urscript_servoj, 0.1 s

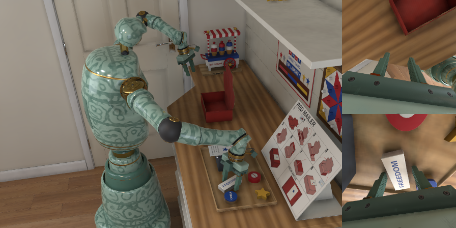R joints 110 83 -122 86 118 -96 14, 374 -578 21, -21 -7 -98, 32 -95 0, 60. L joints 132 48 -120 120 119 -75 34, 470 184 181, 20 -14 -97, -81 -59 -9, 45. Torso joints 279. Base. Camera -99 -1594 1072, 20 82 -53, 96 -28 -8
servoj([1.9179, 1.4408, -2.1361, 1.5094, 2.0602, -1.6679, 0.2481]) # right
rq_move(115) # right
servoj([2.3061, 0.8338, -2.0900, 2.0999, 2.0773, -1.3079, 0.5971]) # left
rq_move(152) # left
set_torso([0.279])
set_base([0.000, 0.000, 0.0000])

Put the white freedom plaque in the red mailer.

servoj([1.9168, 1.4419, -2.1363, 1.5105, 2.0594, -1.6670, 0.2479]) # right
rq_move(208) # right
set_base([0.000, 0.000, 0.0005])
